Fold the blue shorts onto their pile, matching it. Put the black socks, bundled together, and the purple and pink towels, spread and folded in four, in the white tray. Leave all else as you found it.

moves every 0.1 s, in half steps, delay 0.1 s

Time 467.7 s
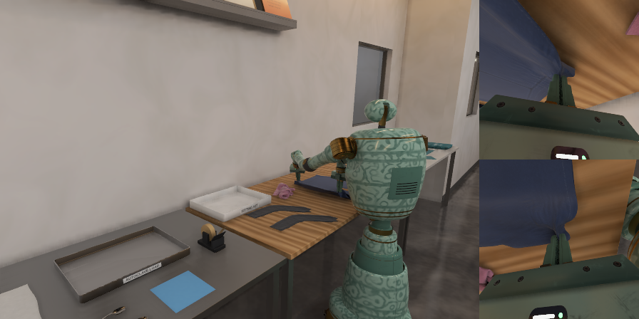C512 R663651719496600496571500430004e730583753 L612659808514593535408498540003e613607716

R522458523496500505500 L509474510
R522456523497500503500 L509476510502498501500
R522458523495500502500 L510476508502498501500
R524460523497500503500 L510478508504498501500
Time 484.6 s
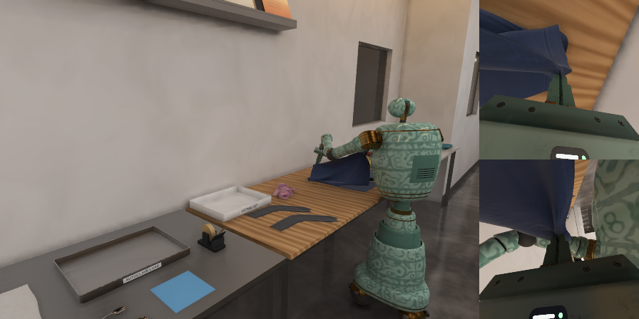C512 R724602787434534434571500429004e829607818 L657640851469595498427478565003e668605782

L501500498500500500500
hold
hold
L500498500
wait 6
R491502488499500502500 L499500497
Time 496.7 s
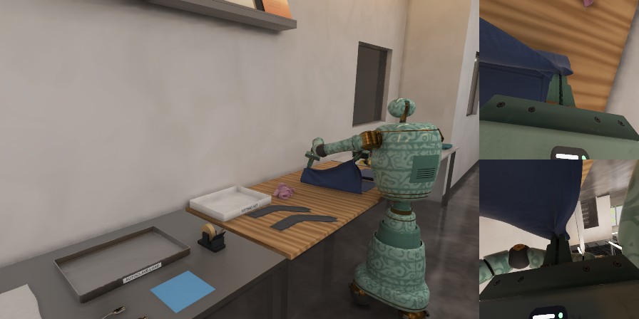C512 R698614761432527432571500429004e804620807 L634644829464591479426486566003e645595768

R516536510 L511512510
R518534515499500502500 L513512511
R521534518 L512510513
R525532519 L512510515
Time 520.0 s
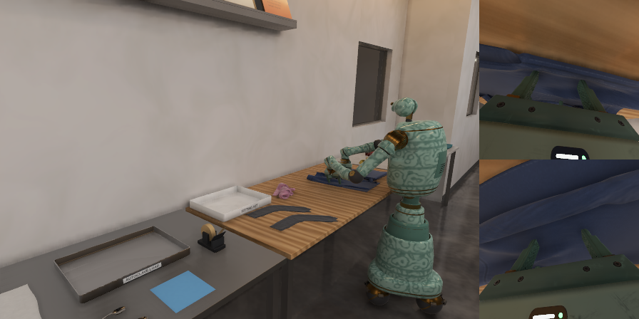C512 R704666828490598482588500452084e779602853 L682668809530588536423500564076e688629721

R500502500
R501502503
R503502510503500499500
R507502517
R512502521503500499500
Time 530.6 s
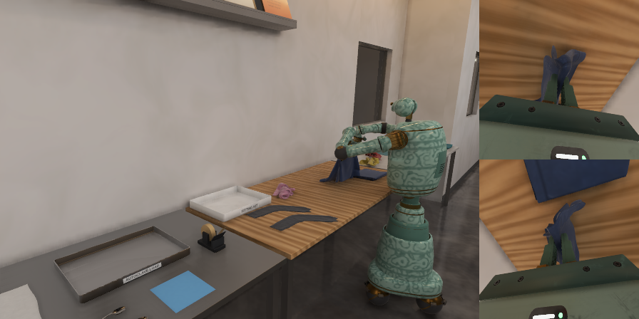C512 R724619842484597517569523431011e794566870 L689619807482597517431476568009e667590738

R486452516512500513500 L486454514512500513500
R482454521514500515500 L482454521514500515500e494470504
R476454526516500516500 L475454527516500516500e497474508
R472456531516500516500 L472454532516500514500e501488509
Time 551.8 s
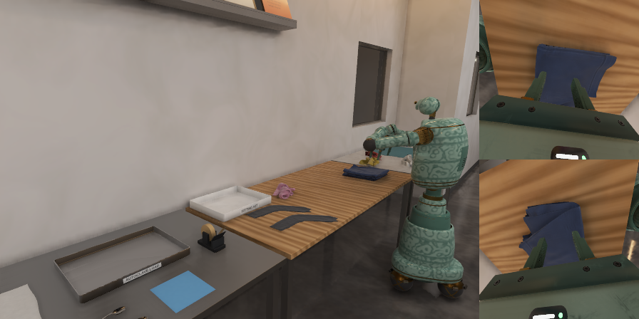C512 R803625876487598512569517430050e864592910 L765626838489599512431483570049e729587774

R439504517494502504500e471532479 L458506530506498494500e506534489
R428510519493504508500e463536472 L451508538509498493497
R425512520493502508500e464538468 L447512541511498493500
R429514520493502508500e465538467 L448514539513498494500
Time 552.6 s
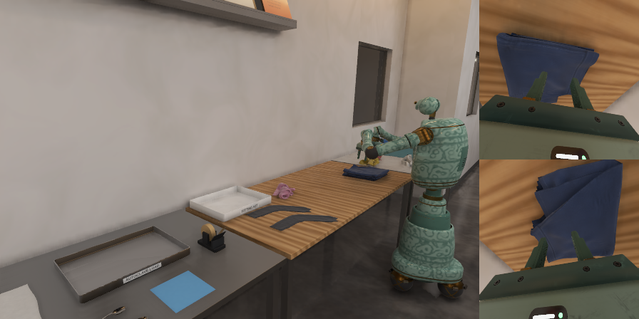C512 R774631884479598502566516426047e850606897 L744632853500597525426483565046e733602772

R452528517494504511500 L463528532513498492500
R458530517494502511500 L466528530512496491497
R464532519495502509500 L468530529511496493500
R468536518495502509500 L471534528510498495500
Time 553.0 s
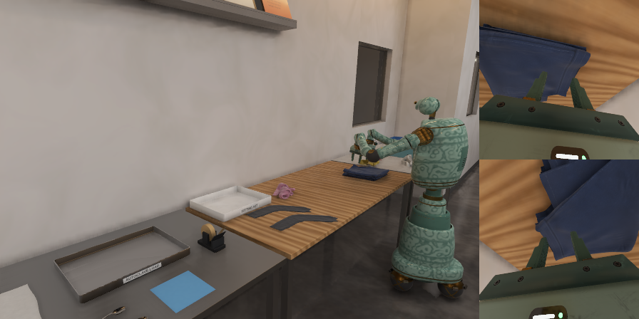C512 R764638888473596497563515424044e846611891 L736638860505594533423483562043e737608773

R471542517 L472544526
R477552517 L475552523
R483558513 L483558517502498501500
R491558507 L492558510
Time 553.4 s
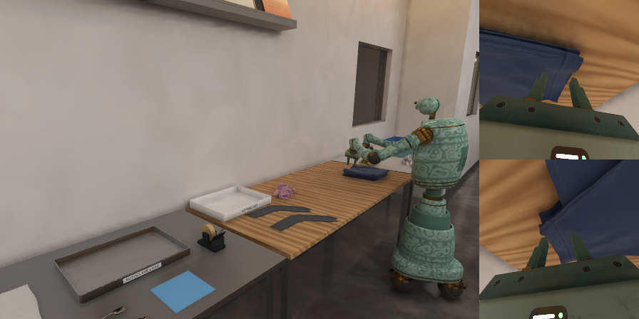C512 R758649892470595495562515423044e844613887 L730649865507593536423482561043e740612776

R497548501 L497546503502500501500
R500534500 L502532501
R500516500 L503516499
hold
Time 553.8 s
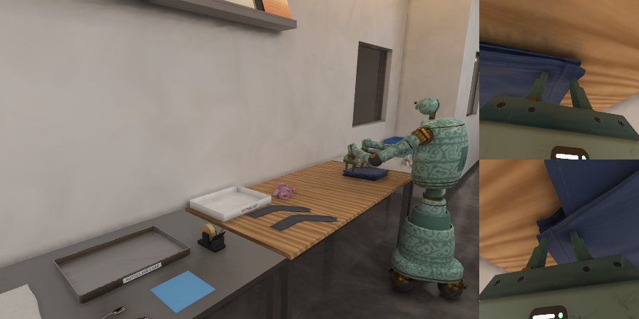C512 R757659893470595495562516423044e845616885 L729659866507593537422482560043e743615776

R502500501500500500500
R502500501
L500500500
L500502500
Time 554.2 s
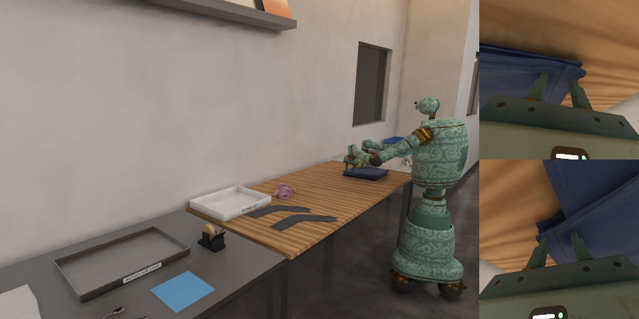C512 R757659893470595495562516423044e845616885 L729659866507593537422482560043e743615776

R500504500
L501504498
hold
R500502500
L500504500
R500504500
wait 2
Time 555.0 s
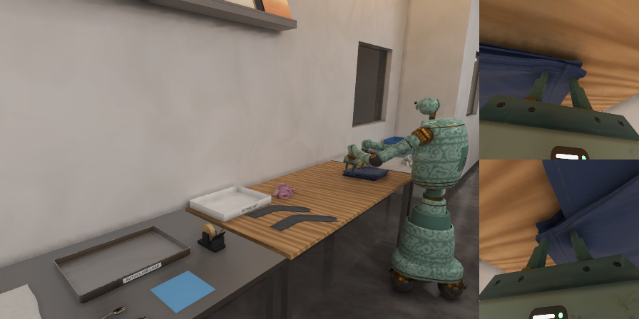C512 R757659893470595495562516423044e845616885 L729659866507593537422482560043e743615776

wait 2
R500486500 L500490500
R500466500 L500472500
R500446500 L500450500
R503438499500502500503 L503434499500500500503
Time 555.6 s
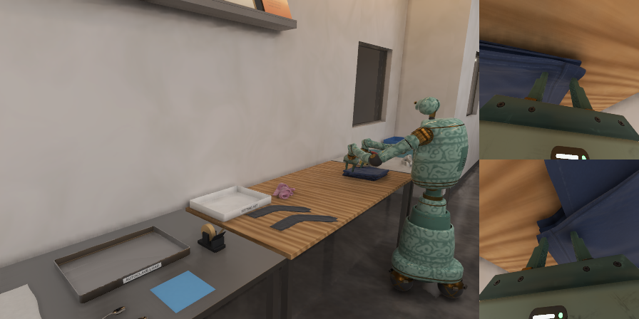C512 R757655893470595495562516423044e844614887 L729655866507593537422482560043e741613776

R505452498499510497503 L504430501504500495500
R507470498498518495500 L503430503508500488500
R514480496498522493500 L505430504512502485503
R521482495500522494504 L509430503512502485505
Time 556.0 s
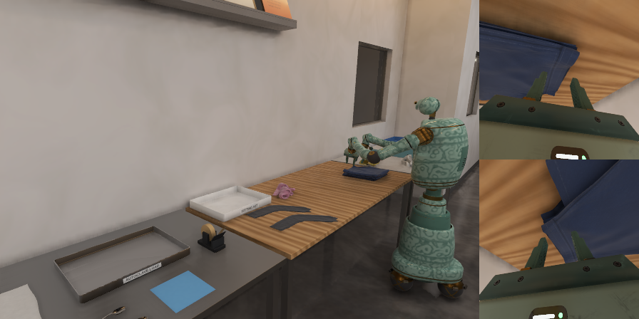C512 R759645893472596497555513418047e844611888 L730639866512590541421483560049e737607775

R529484491500524494500 L513430507512500483500
R537486490498524493503 L513430507512500483503
R543488486498524493500 L514430507512500483500
R550488484499524491500 L516428510512500483500
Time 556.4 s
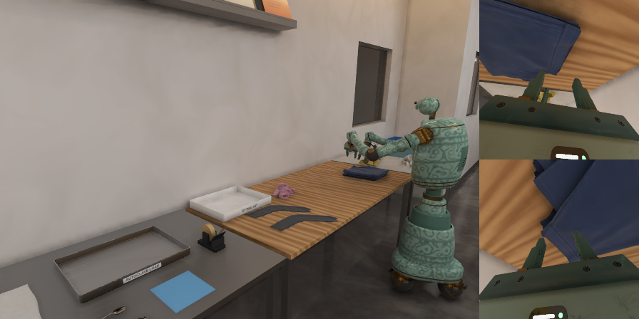C512 R765642891476597501539511409054e848612891 L732624868523584549420488558054e735603775

R558490480497524490500 L518430510512500485500
R563490478496524492505 L519430511512500485505
R570492476498524493500 L521430512512502483500
R577494474499524491503 L521430512512502483503
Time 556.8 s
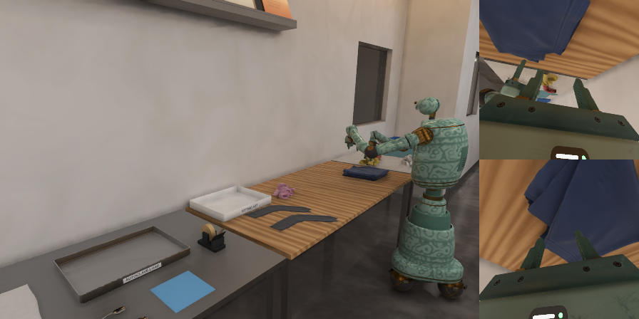C512 R778639886482598504522508403059e856611897 L736608870532576557419492557059e733598776

R582496472497524490500e546482533 L521430512512500485500e500488513
R587496471497524490500e550480532 L525430513512500483500
R592496469496524492500e552474533 L527430514514500484500
R594496467496524492504e553472531 L525434513512500485504
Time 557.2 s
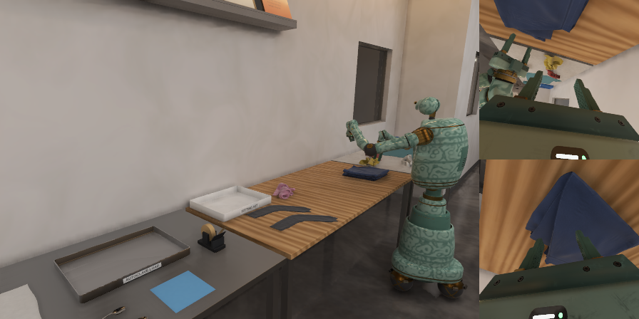C512 R796638880489599506504507400062e867606904 L741593873542565563418497557062e733595779

R578498470498518493500e543476524 L519448511508500488500
R553500481498512493500e527482514 L514464507507500492500
R529500489 L508482503
R510500495499502497500 L502494501
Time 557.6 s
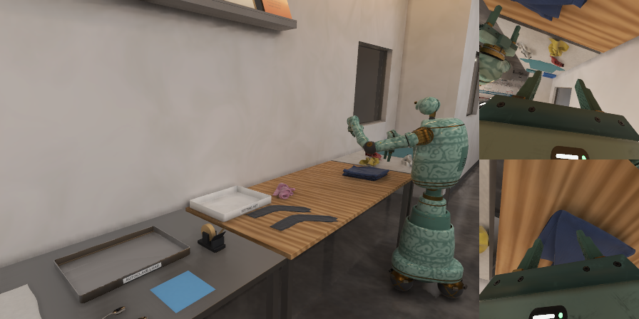C512 R811638875493600506491506401066e874603908 L745583875546558567418500557066e733593781

hold
hold
hold
B500501500
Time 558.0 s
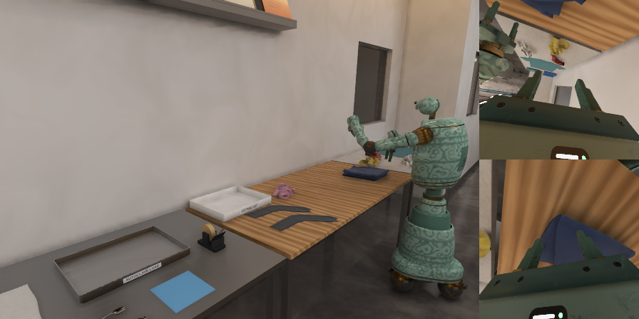C512 R812638875494600506491506401066e874602908 L745582876547558567418500557066e733593781

B500504500
B500508500
B500512500
B500515500
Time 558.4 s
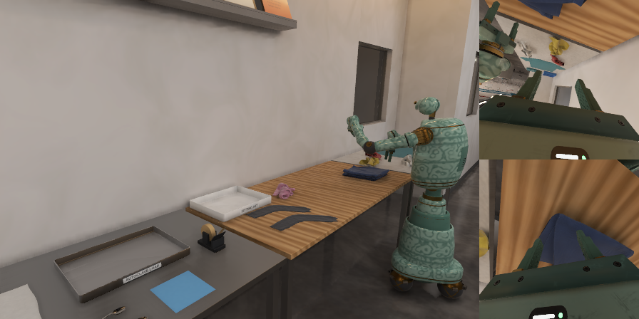C512 R810638872494600506491505401066e872602906 L743583873547558567418500557066e731593779

B500518500
B500521500
B500524500
B500527500
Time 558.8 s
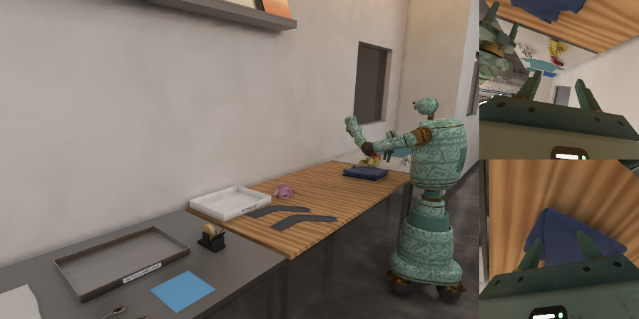C512 R803638866494600506491505401066e865602899 L736583867547558567418500557066e724593773

B500531501
B500534501
B500536500
B500539500
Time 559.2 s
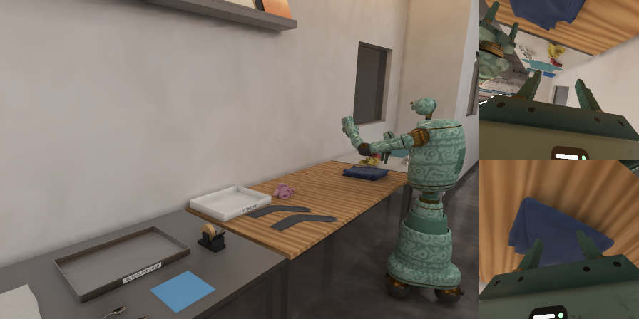C512 R792638855494600506491506401066e855602889 L726583856546558567418500557066e714593762

B500542500
B500544500
B500547500
B500549500
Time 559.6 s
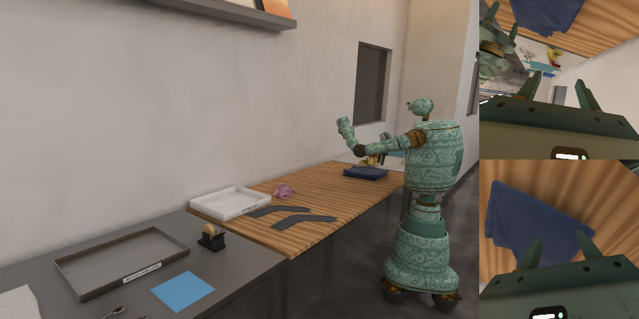C512 R779638841494600506491505401066e841602875 L712583842546558567418500557066e700593748

B500550501
B500553501
B500555500
B500557500
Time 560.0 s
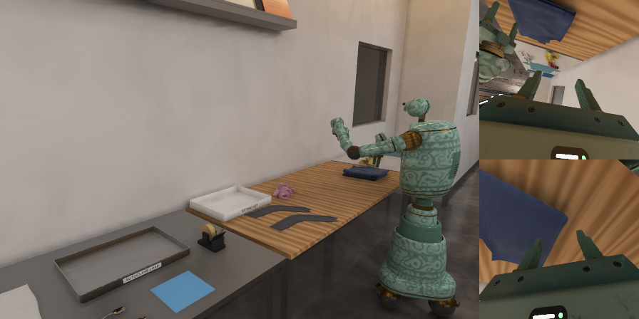C512 R762638824494600506491506401066e824602858 L695583825546558567418500557066e684593731

B500559501
B501561501
B501561500
B500562500
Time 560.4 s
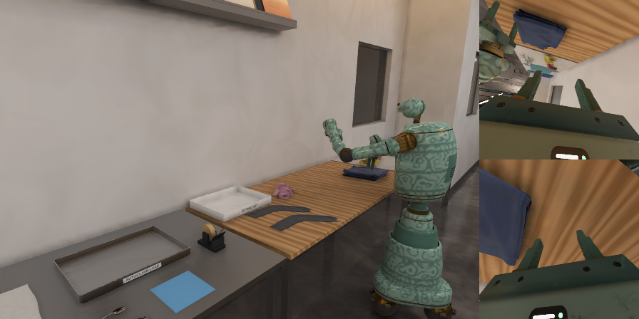C512 R743638805494600506492506401066e805602839 L676583806546558567418500557066e665593712

B500563500
B500565500
B500565501
B500566501
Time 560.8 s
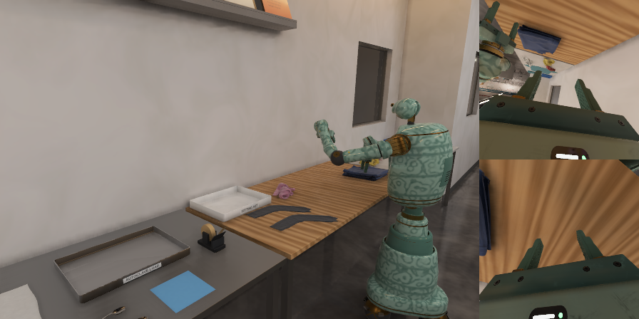C512 R723638785494600506492506401066e785602819 L656583785546558567418500557066e645593691

B500566500
B500566500
B500564500
B500564501
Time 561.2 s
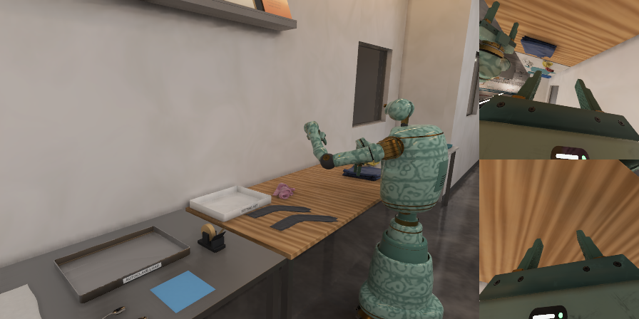C512 R702638763494600506492506401066e764602797 L635583764546558567418500557066e624593670

B500564501
B500564500
B500564500
B500564500
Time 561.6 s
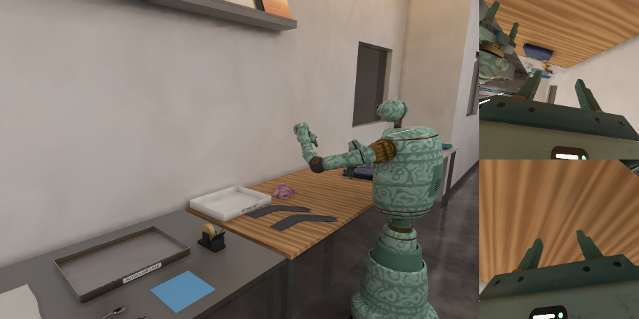C512 R682638743494600506492506400066e744602777 L615583744546558567418500557066e604593649

B501562501
B501560501
B500560500
B500558500
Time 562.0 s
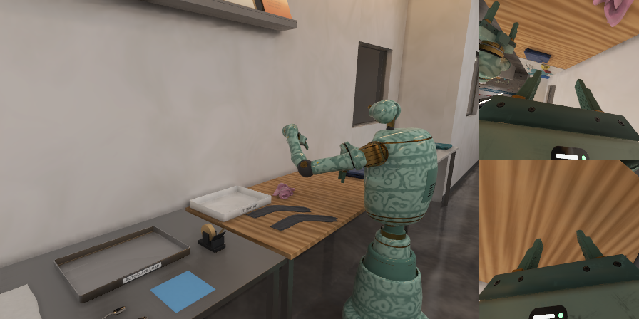C512 R663638724494600506492506400066e725602758 L596583724546558567417500556066e585593630

B500556500
B500554500
B500552500
B500549501
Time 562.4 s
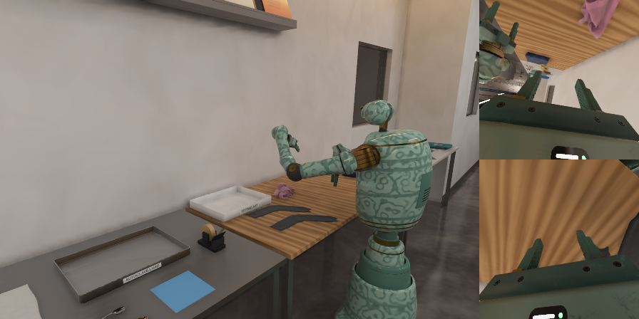C512 R646638706494600506492506400066e708602740 L579583706546558567417500556066e568593612

B500547501
B500545500
B500542500
B500541500
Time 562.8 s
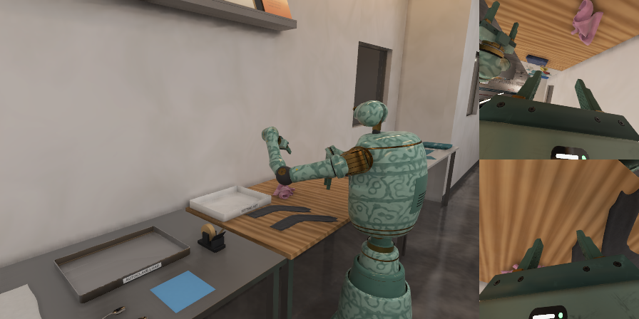C512 R631638692494600506492506400066e693602726 L565583692546558567417500556066e554593598

B500537500
B500534500
B500532501
B500529501
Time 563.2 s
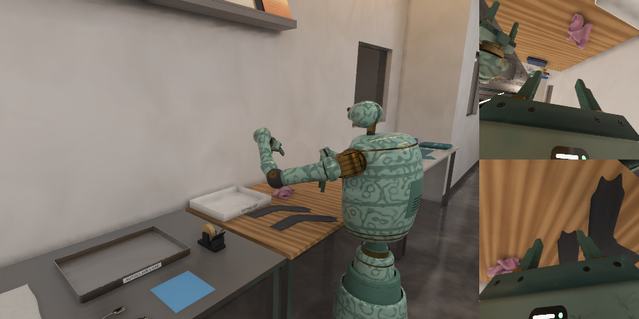C512 R620638680494600506492506400066e682602714 L554583680546558568417500556066e543593586

B500525500
B500522500
B500519500
B500516500
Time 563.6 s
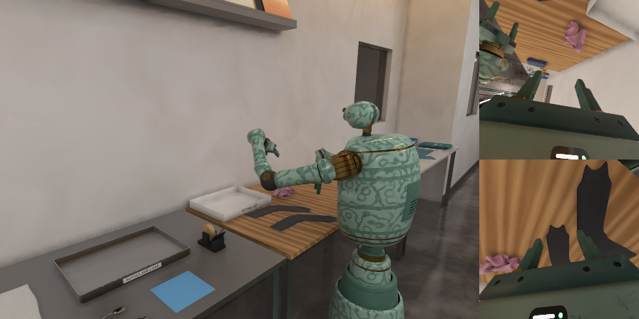C512 R613638673494600506492506400066e675602707 L546583673546558568417500556066e536593579

B500513500
B500509500
B500506500
hold
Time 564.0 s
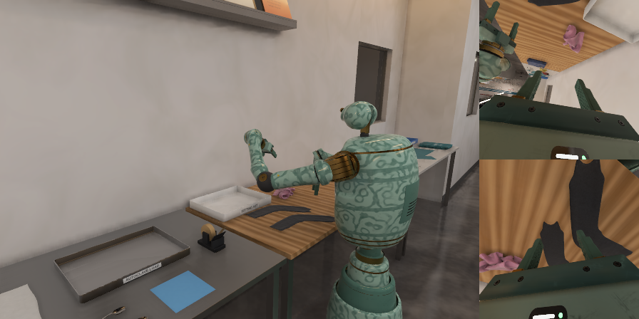C512 R610638670494600506492506400066e672602704 L543583670546558568417500556066e533593576

hold
hold
hold
hold
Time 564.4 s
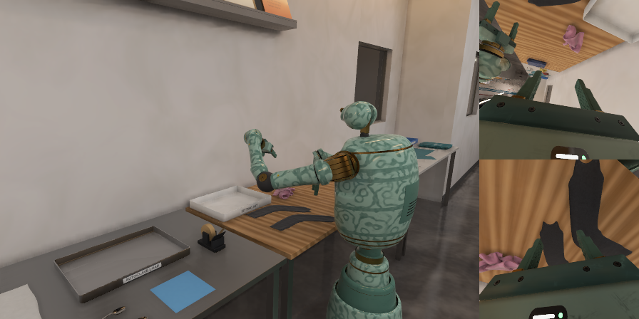C512 R610638670494600506492506400066e672602704 L543583670546558568417500556066e533593576

R498498499500496500500 L497500497500494500500
R497498501500494500500 L491502495498484499500
R495500502500490500500 L486502491496476499500
R492500504501488498497 L482502490496472501497
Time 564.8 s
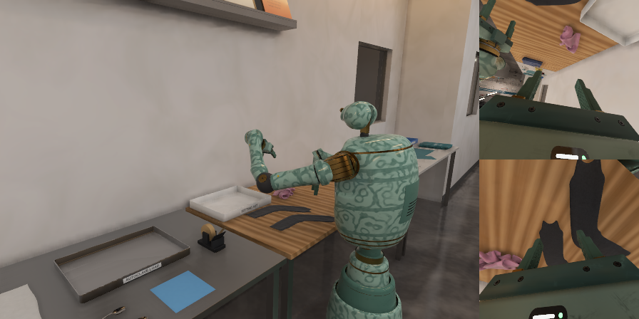C512 R609638670494600506497505400066e672603704 L541583669538559571412501547066e532594573

R492498504501486498500 L481504489496468501500
R492498504500486500500 L479506488496468499500
R492500504498486499500 L479506488496468499500
R492500504499486497500 L481504489496468501500
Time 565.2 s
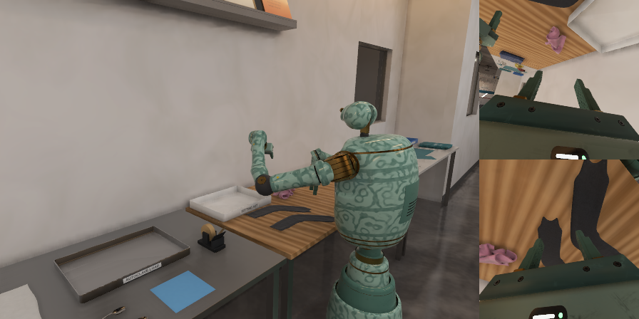C512 R607638671494600504508505400063e671603703 L537584667520561577403503524063e530594567

R492498504501486498500 L479504486496468501500
R490498503500486500497 L479504486496468501497
R491498501500486500500 L479504486496468499500
R492500504500488500500 L479504486496468499500
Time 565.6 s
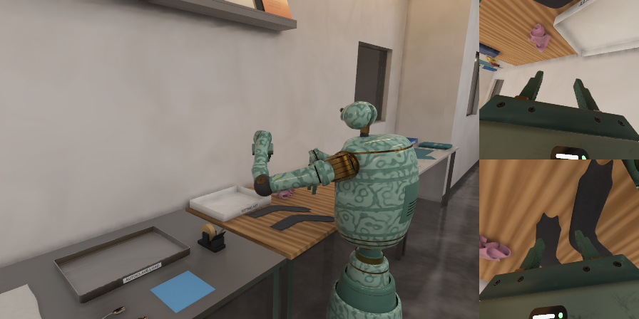C512 R605638672495600504519504402060e669604703 L532585664501563577400503499060e529593563

R492500504501486498500 L479504486496468501500
R492498504501486498500e492508493 L482504485494468500500
R492498504500486500500 L480504484494468500500e497492501
R492500504500486500500 L480504484496468501500
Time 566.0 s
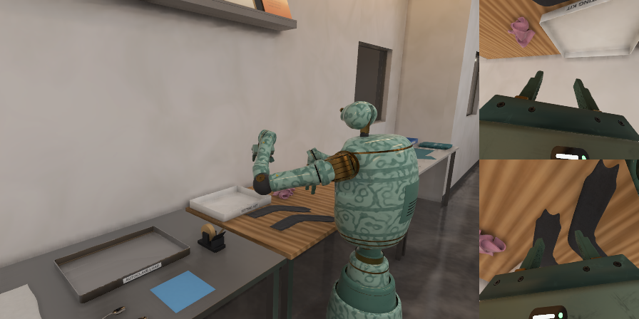C512 R604638673495600503529504405060e668606701 L527587661482566573404503474060e528591562

R492500504501486498500 L480504484496468499500
R492498504501486498497e493494502 L480504484496468499497
R492498504500486500500 L481504483496468501500
R492498504500486500500 L483504483494468500500
